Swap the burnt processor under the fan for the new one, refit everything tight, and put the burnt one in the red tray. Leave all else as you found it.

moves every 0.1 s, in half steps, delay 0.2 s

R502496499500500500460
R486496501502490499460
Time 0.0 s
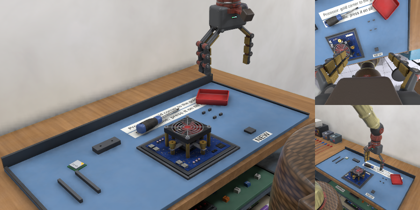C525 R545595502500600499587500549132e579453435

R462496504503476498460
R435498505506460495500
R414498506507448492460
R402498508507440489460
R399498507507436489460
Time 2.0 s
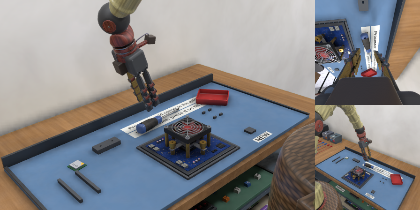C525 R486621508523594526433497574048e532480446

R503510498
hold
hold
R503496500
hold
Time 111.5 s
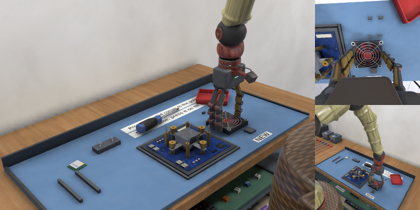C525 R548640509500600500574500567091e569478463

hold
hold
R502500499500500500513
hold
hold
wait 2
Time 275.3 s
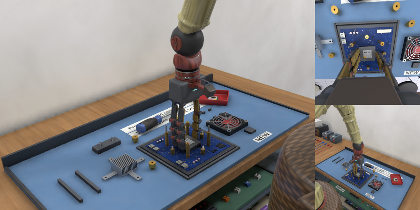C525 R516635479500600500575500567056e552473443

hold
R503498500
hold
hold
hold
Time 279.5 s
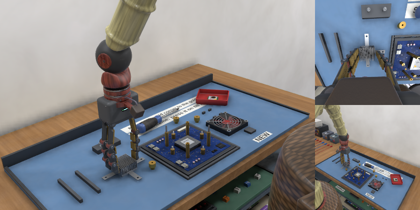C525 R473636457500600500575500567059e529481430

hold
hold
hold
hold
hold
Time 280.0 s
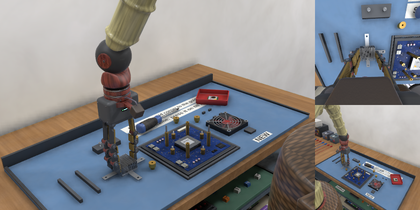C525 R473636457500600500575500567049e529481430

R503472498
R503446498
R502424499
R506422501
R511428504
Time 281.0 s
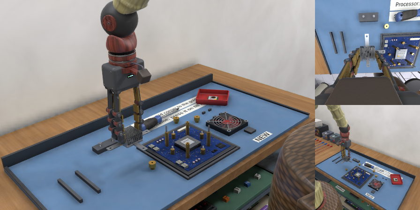C525 R481616461500600500575500567049e543467428

R603496551
R601496551
R594498549
R584498543
R563502532
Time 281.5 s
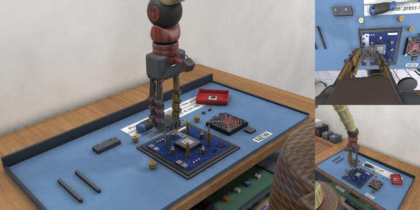C525 R505615473499600499575501567049e554463432

R540510519
R519526508
R506540501
R502544499
R502538499
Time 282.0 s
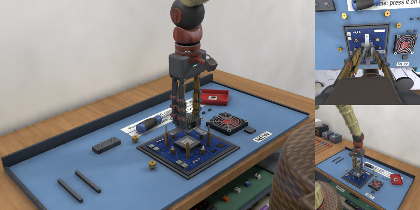C525 R516620479500600499575500567049e560463436

R503520500501500502500
hold
hold
hold
R502502499
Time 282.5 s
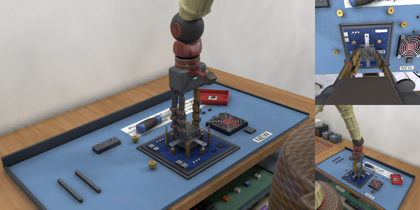C525 R516627479500600500575500567049e556468440

R499506498
R500508497
R502508499
R504508499
R503506500
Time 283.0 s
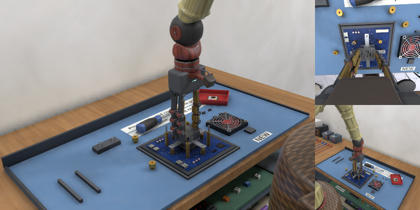C525 R516629479500600500575500567049e555469440

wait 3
R503498498500500500510
R503498498500500500509
hold
hold
R503498500
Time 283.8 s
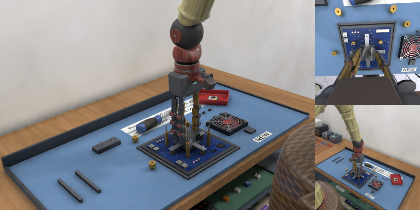C525 R516630479500600500575500567049e554470441

hold
hold
hold
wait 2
R502470499
R503444500501498502500
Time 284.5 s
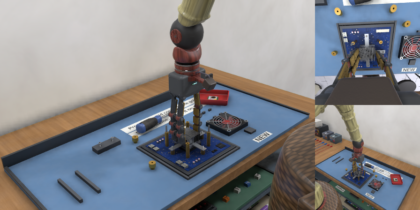C525 R516631479500600500574500567058e554470441

R501440507501484502500
R499458518500466500470
R494478545499452498500
R488490570500442500500
R486498589500432500500
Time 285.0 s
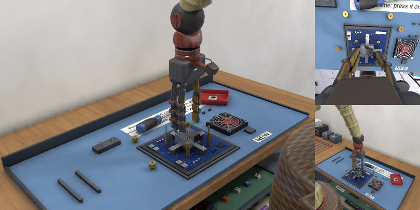C525 R516621480499600500566500575058e558465438

R486498599502424499500
R486496602503420500500
R488496595503422500500
R489502577503432500500
R492516555503440500500
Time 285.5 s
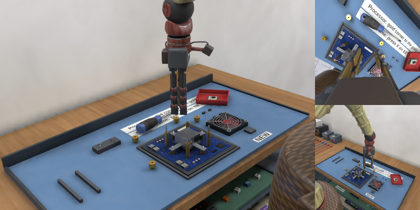C525 R512620504500600499509501600041e555471450

R496538531503444500500
R499554516503444500500
R502554503501452502500
R503540500501466502500
R503520500501482502500
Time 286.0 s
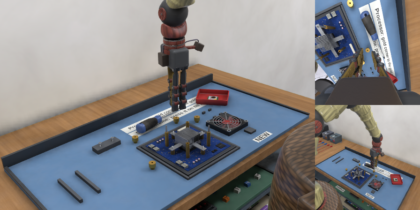C525 R509628517500600499453501588028e551480460

R503504498
hold
hold
R502506499
R502514499
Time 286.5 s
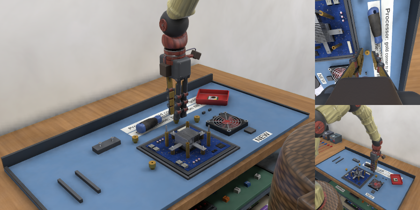C525 R509634517500600500439500580028e550484462

R503516498
R504514499
hold
hold
hold
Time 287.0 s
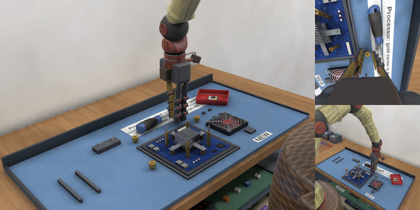C525 R509637517500600499440500580028e549486464

R502496499500500500480
hold
hold
hold
hold
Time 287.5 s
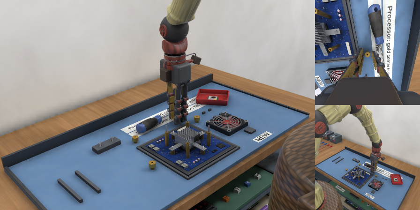C525 R509638517500600499440500580027e549486464

hold
hold
hold
hold
hold
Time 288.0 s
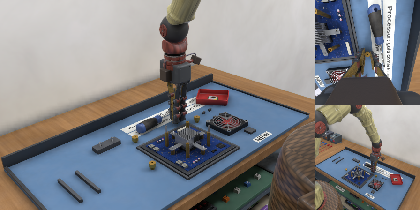C525 R509638517500600499440500580017e549486464

R504488499
R504474499501496502500
R502448499501476502500
R502430496500452500500
R502422496500440497500
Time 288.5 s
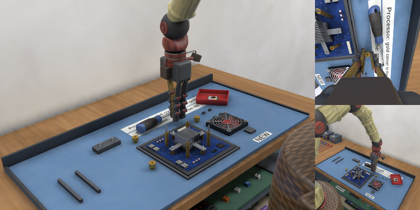C525 R510634517499600500437500578016e550485463

R503432490500440497500
R498450474500442500500
R497468454498440501500
R495484428500434500500
R491492411500428500500
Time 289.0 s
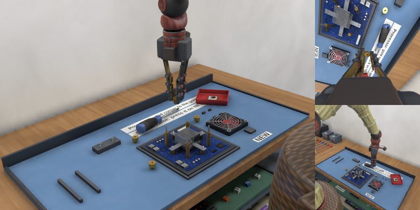C525 R509619513500600500406500535016e554474455

R493496409499430498500
R494498421497436500500
R495510445498446501500
R498520468498454501500
R503536485499458498500
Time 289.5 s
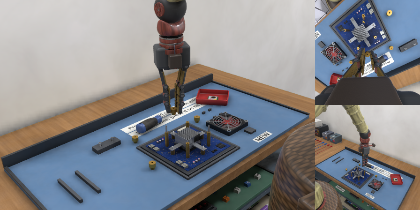C525 R507618492500600500403500475016e554468444

R501544494500462500500
R500536497501476502500
R502520499
R504506499
R504500499500500500500
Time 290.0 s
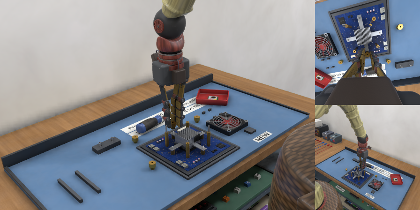C525 R506628490500600500415500447016e550473445

Re490496513
hold
hold
R503502498
R503506498
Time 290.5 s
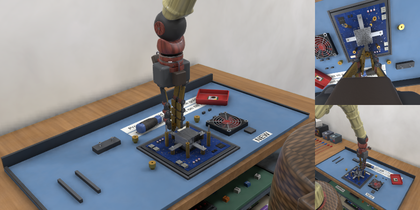C525 R506628490500600500415500447016e549473446

R502510499
R502508499
hold
hold
R503500500500546500500
